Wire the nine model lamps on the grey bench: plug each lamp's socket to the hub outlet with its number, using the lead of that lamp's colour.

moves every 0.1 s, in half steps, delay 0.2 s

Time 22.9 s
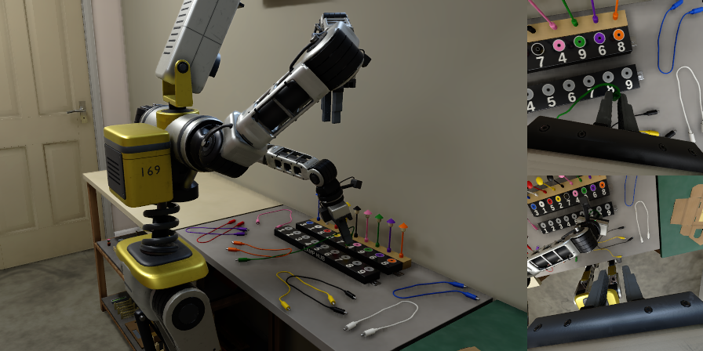C516 R544547536500600500556500417025e535507466 L564636562539592506517499401011e489577608

L542532486501514471500
L527538492500512475500
L514540497500510482500
L506536501499508486500
L502526500500504490500
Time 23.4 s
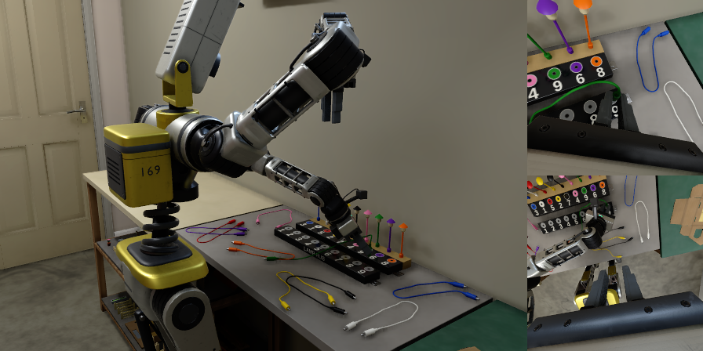C516 R544546536500600500556500417025e535507466 L576642559561579502504500400011e489583603

L500514500499502496500
hold
L500500500500500500500
hold
hold
L500508502
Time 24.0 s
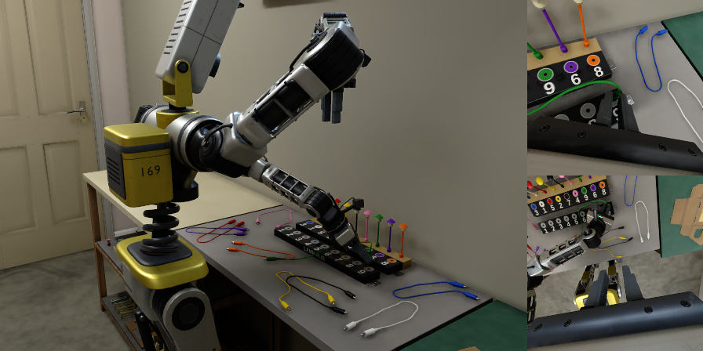C516 R544547536500600500556500417025e535507466 L577648559567575499500499400011e487587604

L501514504
L499514504e501500498
L498512500
L500512500500500502500
L499514502
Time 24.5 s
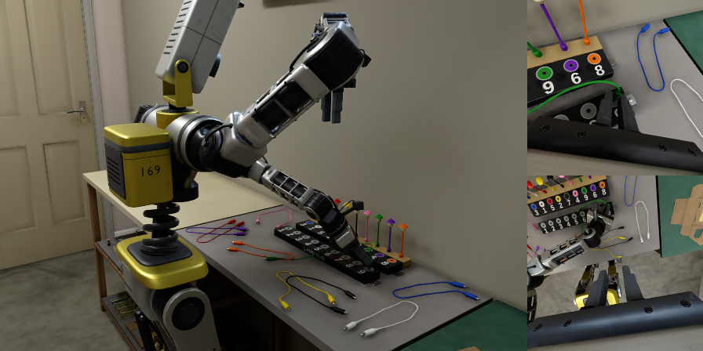C516 R544546536500600500556500417025e535507466 L577650559567575500500500400011e487587603

L499518502
L499518504500500502500
L499520504
L497522507499498504500
L497528507499498506500
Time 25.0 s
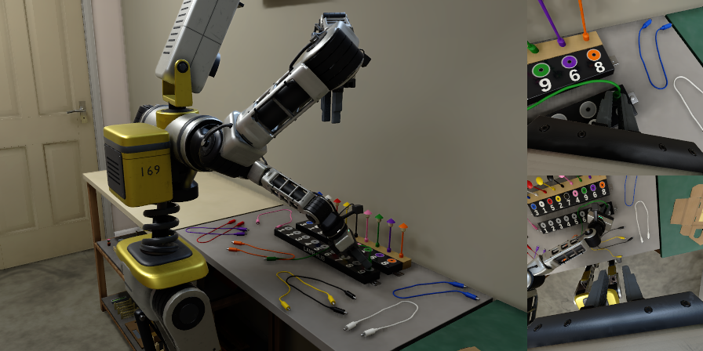C516 R544547536500600500556500417025e535507466 L576652559566575499500500400011e487588602

L498534509
L496540509500498508500
L496546509
hold
L496548509500498510500
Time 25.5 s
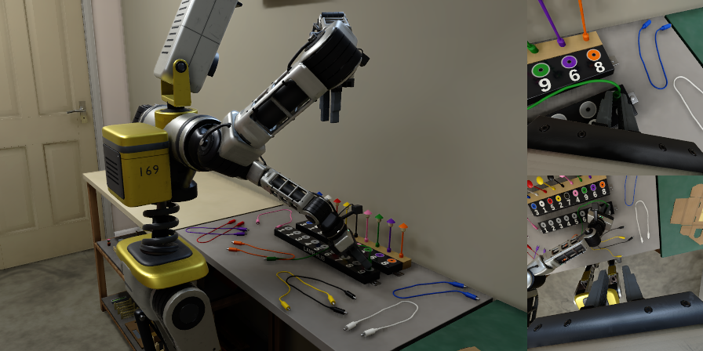C516 R543546536500600500556500417025e535507466 L576652559567574499499499400011e486589602

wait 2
L497534507500498508500
L499520504501498506500
L500508502501498504500
L502500500500498500500
L502498500
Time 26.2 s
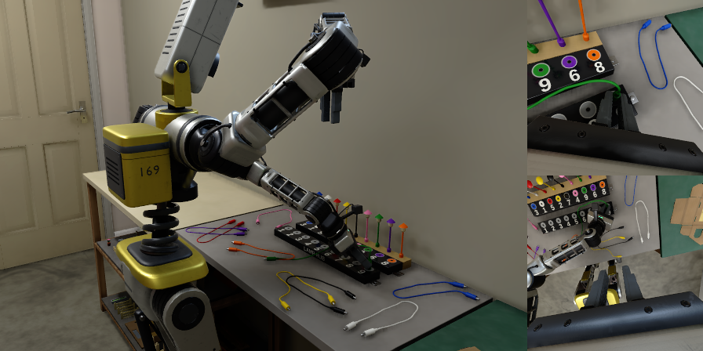C516 R544547536500600500556500417025e535507466 L576652559567574499500500400011e486589602

hold
L502496500
hold
L502496500500500498514
hold
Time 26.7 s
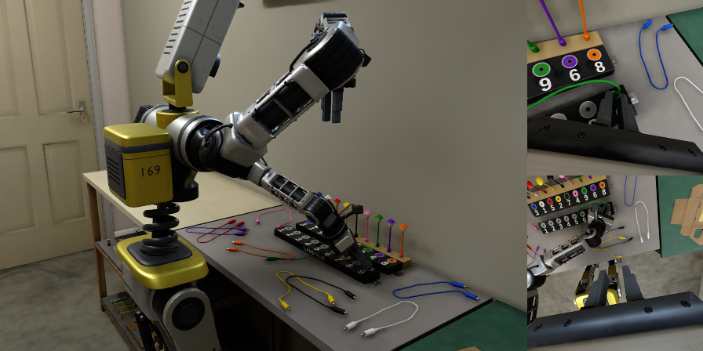C516 R544546536500600500556500417025e535507466 L576652559566575500500500400011e486589602

hold
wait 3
L500502500
hold
hold
L492486500499502506500
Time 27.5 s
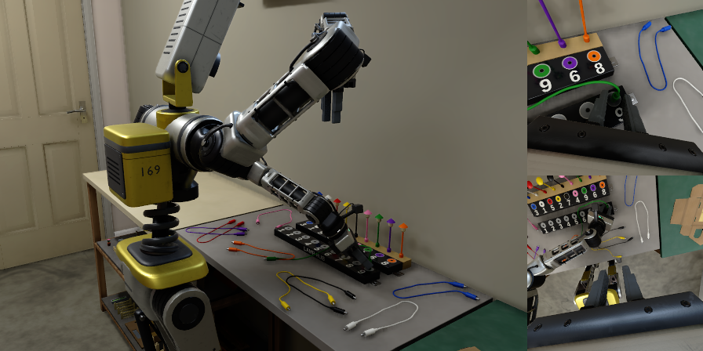C516 R544546536500600500556500417025e535507466 L577652559567574500500500400025e486589602

L484468500501502512500e508472519
L475454506502500518500e510462526
L463450511501498522500e509460531
L451450520500498527500
L439458531501500531500
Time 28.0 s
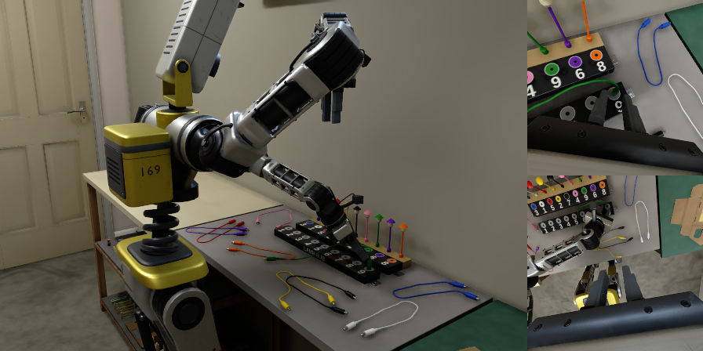C516 R544547536500600500556500417025e535507466 L572644560559581500500500400025e488584606

L430472543501500533500
L424482553500500535500
L420492560500500535500
L417500565502500534500e472486556
L413506568502500534500e470486554
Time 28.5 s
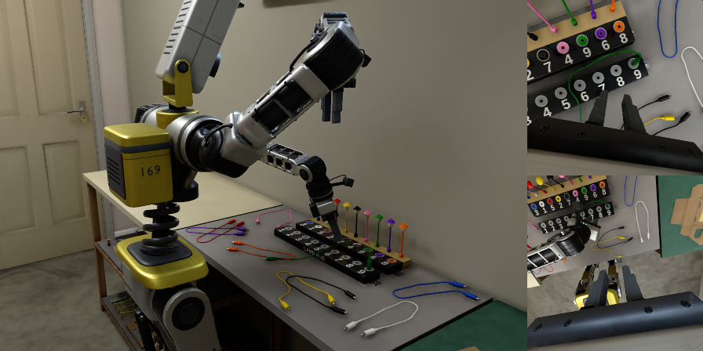C516 R544546536500600500556500417025e535507466 L554635570533594500500499400025e485576619

L413508568502498534500
L413508568500498535500
L413506568500500535500
L413506568502500534500
L415508567502500534500
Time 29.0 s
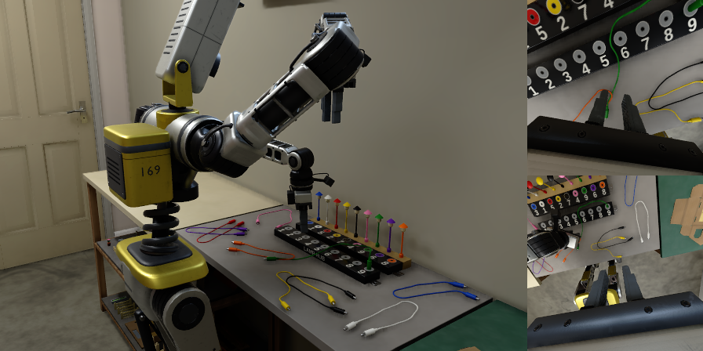C516 R544547536500600500556500417025e535507466 L530636587503600499501499400025e475574633

L415508567500500535500
L415508567500498535500e461494534
L419510564502498534500
L424512561502500534500
L430522553502500534500
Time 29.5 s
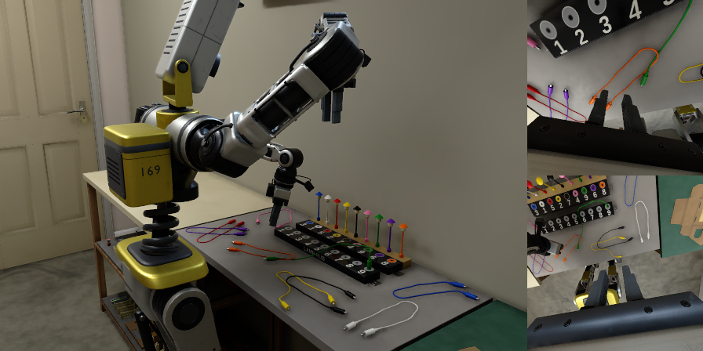C516 R544547536500600500556500417025e535507466 L508638603474597499501499400025e464573644

L441530547502500534500
L456540533500500535500
L474548519501500531500
L488546509502500524500
L497534503502500516500
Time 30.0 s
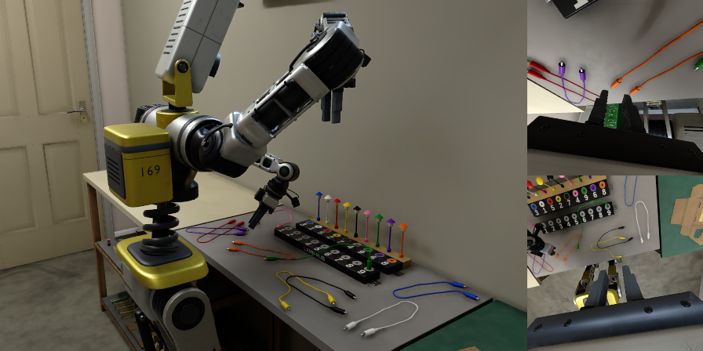C516 R544546536500600500556500417025e535507466 L490646616442581498502499400025e459577646

L500518500
L500506500500500502500
hold
hold
L487504497500514498500
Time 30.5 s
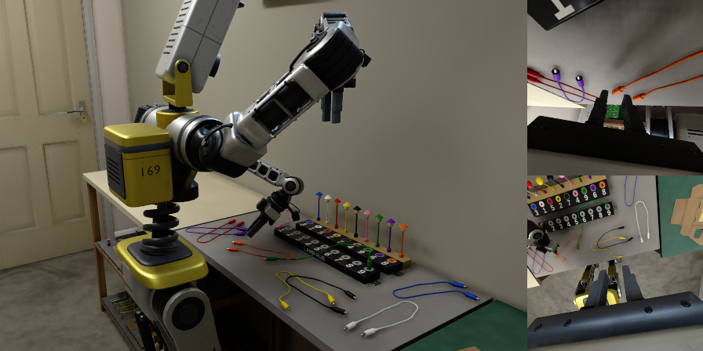C516 R544546536500600500556500417025e535507466 L489652617434575499502500400025e463582641

L474508496500530498500
L470512495500534500500e499496502
L472512494500532500500
L476514495500530498500
L477520497500526498500
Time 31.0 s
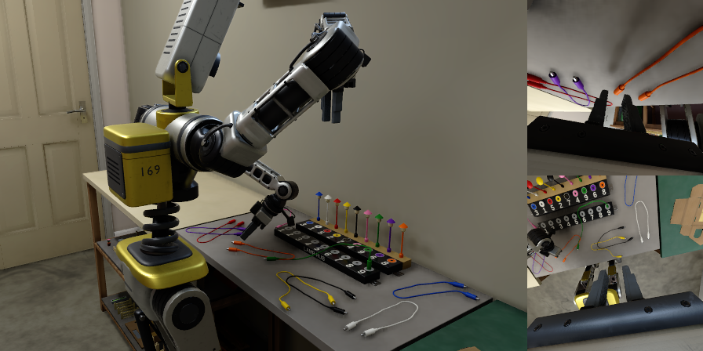C516 R544546536500600500556500417025e535507466 L484654616435575512481500402025e462582641

L485522497500514500500
L494522499
L498514500500500500500
hold
L500502500500500500475
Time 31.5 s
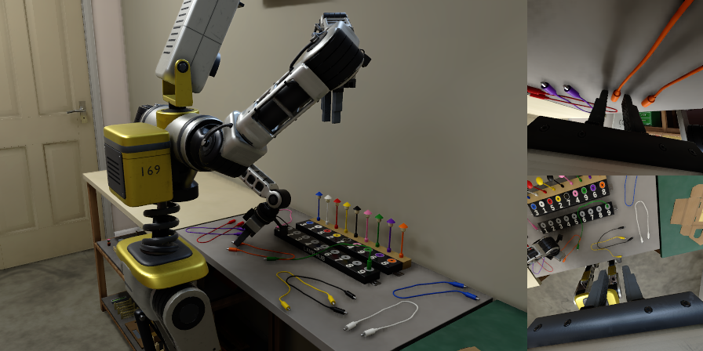C516 R544547536500600500556500417025e535507466 L479660615438576522467500406025e462584641

hold
hold
hold
hold
hold
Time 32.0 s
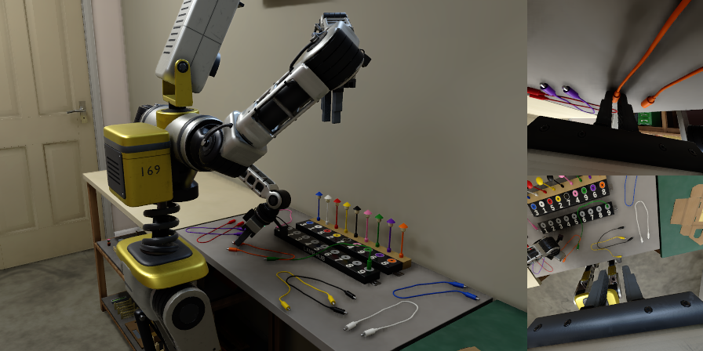C516 R544547536500600500556500417025e535507466 L480660615438576522467500406011e462584641

L507488496499498496500
L515472492498498492500
L522456487495496489500
L529450483495494487500
L536448479494494483500
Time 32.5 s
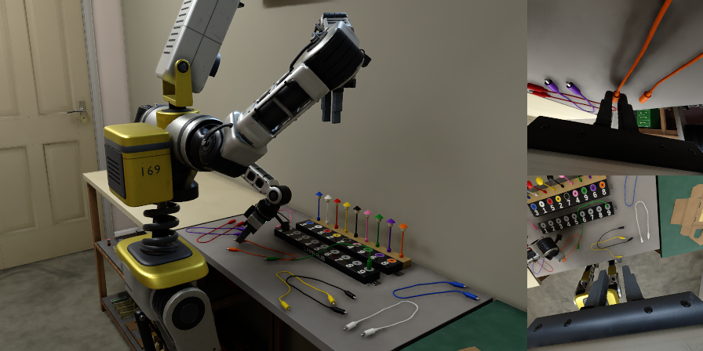C516 R544547536500600500556500417025e535507466 L481657614441578521467500405011e462583642

L544448475493492479500
L552452469492490475500e508470506
L564458465491488471500
L570468459491488469500
L572478456491488469500
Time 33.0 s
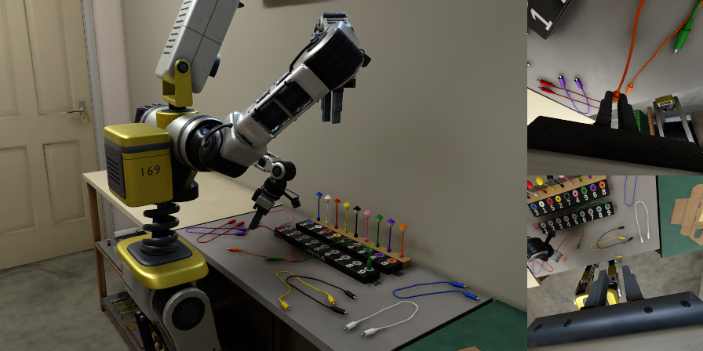C516 R544547536500600500556500417025e535507466 L494642607457590511475501403011e462575644

L576486457492488467500
L578490457494488464500
L576494456494488466500
L576496456494488466500
L578496455496488464500e524500478
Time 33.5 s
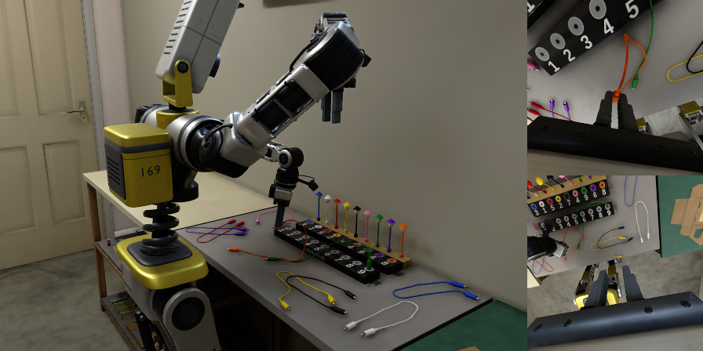C516 R544546536500600500556500417025e535507466 L515637596487599502487500401011e467574641

L576494456496488464500
L576492457496488466500
L576494457498488466500
L576494456500488465500
L576494456500488465500
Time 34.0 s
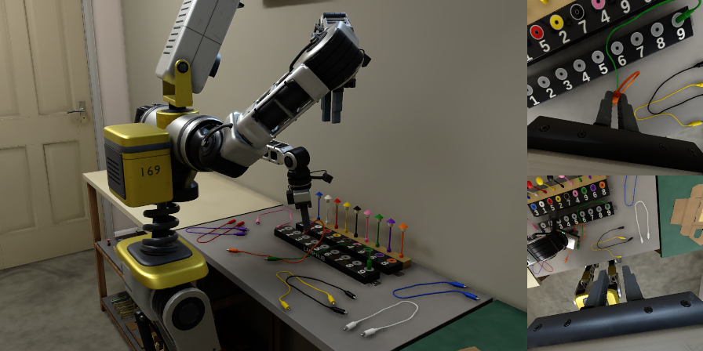C516 R544546536500600500556500417025e535507466 L537635585519598500499500400011e473575635

L574496458500488465500
L573500460502488465500e525512457
L567508464502488465500e522514456
L560516467502488467500
L550526476505488468500
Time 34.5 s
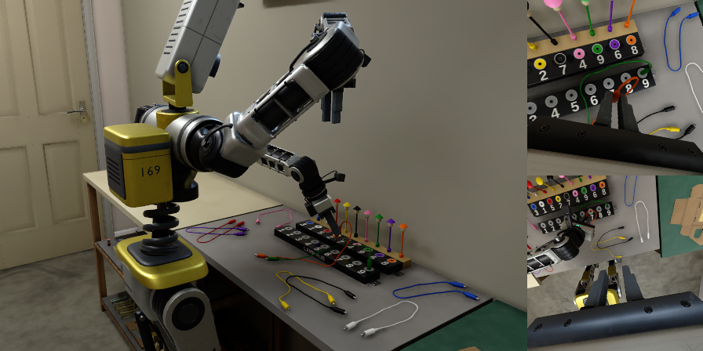C516 R544547536500600500556500417025e535507466 L558634573550587505510500401011e481578624

L541534482505488468500
L526540490504490474500
L514542497504494481500
L505536503503496485500
L502528501502496489500
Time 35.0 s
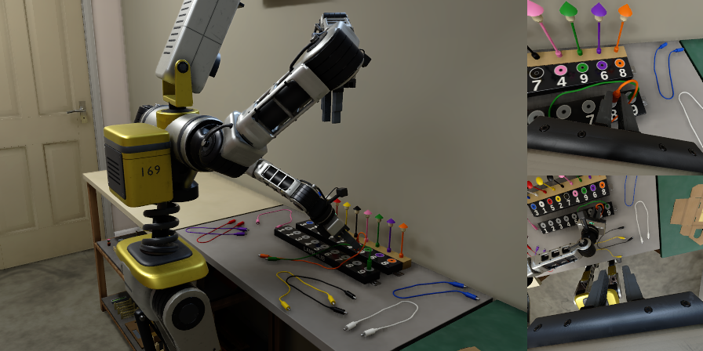C516 R544547536500600500556500417025e535507466 L569641568569571514520500402011e484587613

hold
L500504500
hold
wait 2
L499508504
L499514506
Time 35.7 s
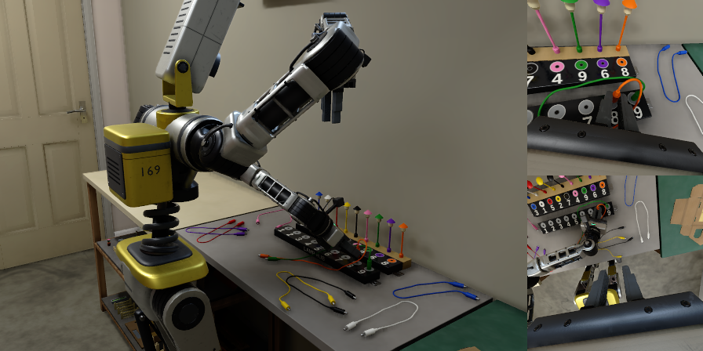C516 R544547536500600500556500417025e535507466 L570647568574565517522500403011e482592610

L499516504
L498514500
L498512500
L498514500500500502500
L497518503
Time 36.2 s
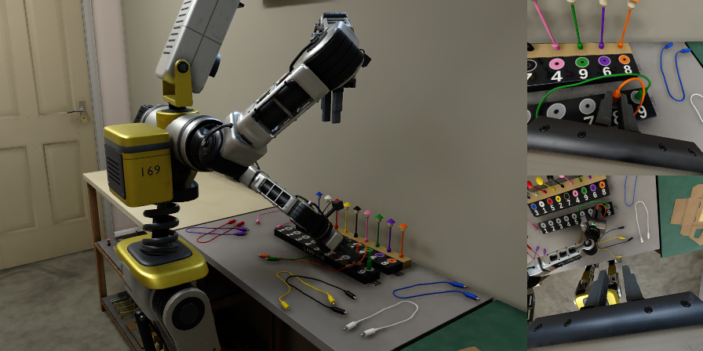C516 R544546536500600500556500417025e535507466 L570650569574565517522500403011e481593610

L497518505501500504500e501498498
L496520507
L496522507499498506500
L494528508
L494534510
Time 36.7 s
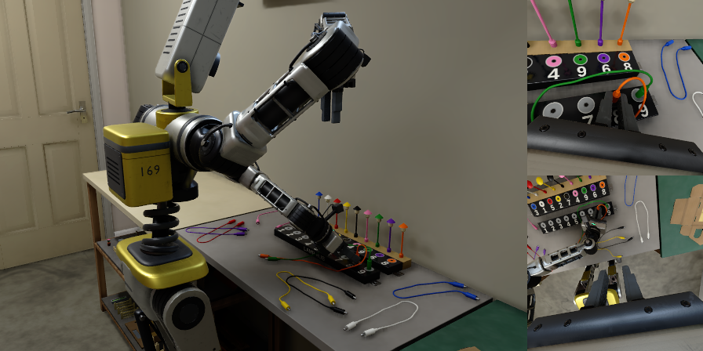C516 R544546536500600500556500417025e535507466 L570652569575565516521499402011e481593609

L492540510
L493546512498498511500
L493548512
hold
hold
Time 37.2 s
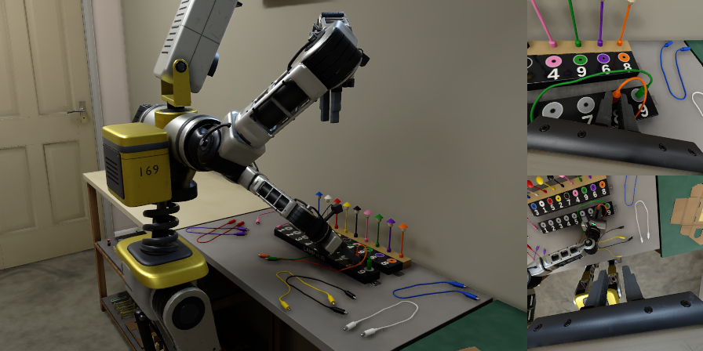C516 R543546535500600500556500417025e535507466 L570652569576564516521499402011e481594609

L494534510498498511500
L497520507500498508500
L499508504501496506500
L500500502500498502500
L500498502
L500496502500498500514
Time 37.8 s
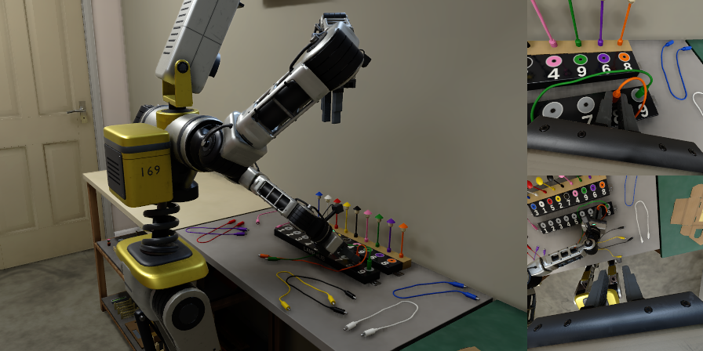C516 R544547536500600500556500417025e535507466 L570652569575564517522500402011e481594609

hold
L498498500500500500500
hold
hold
hold
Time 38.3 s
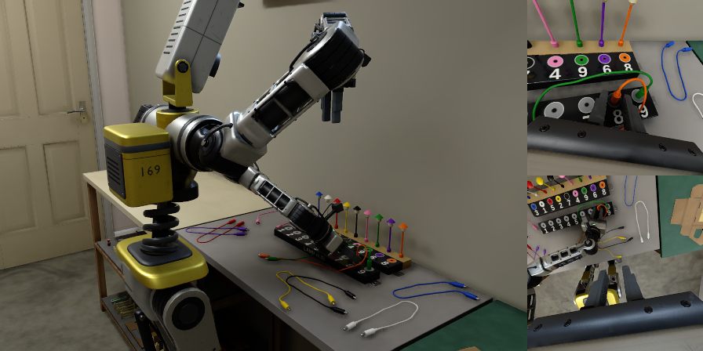C516 R544546536500600500556500417025e535507466 L570652569574565517523499403025e481594609

L491486498499502506500e507484511
L483468496499502513500
L472454496496504519500
L462448497496506526500
L455452502495506530500
L450462506496508534500
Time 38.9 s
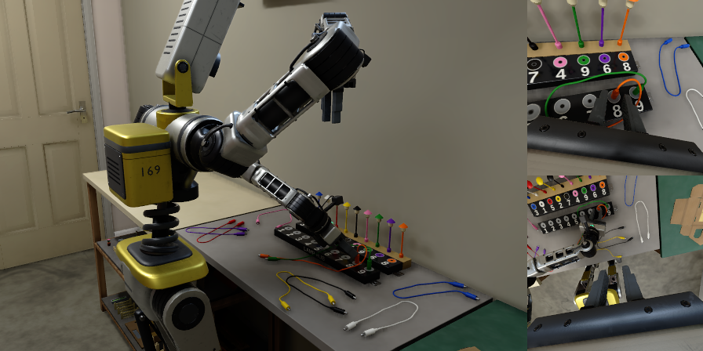C516 R544546536500600500556500417025e535507466 L566645568569571514521500402025e482589613

L451476509496508536500e502466526
L452488513495506538500
L455496517495506538500
L456502521496508536500
L456504521498508535500
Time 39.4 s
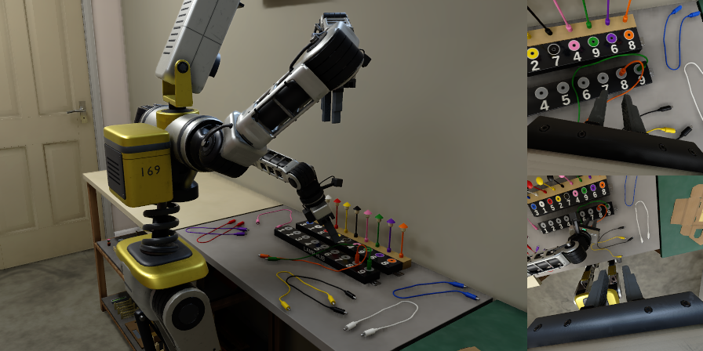C516 R544547536500600500556500417025e535507466 L553636570544590506514500401025e482580621

L453504519498508535500
L456504521498508537500
L456506521500506537500
L455504519500506535500
L455504519500508535500
